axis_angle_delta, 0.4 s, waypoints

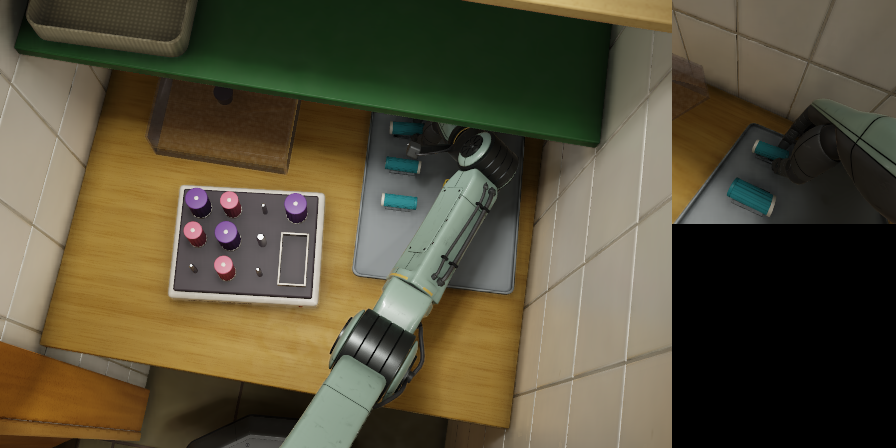R 794 185 881, -15 30 -94, 89 46 0, 6, tips 20 39 149, 22 75 150, 8 53 83, -13 48 74. Base. Camera 261 -8 2273, 21 15 -97, 57 -82 0

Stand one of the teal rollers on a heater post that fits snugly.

position: -2.8 -0.3 3.0; rotation: -0.75 -0.63 0.20 8.7; gripper: 0.0; thumb: 0.2 1.9 -0.6; index: 0.2 -1.7 -0.6; middle: 0.0 0.0 -0.5; ring: 0.0 0.1 -0.5
base: 0.0 0.0 0.0
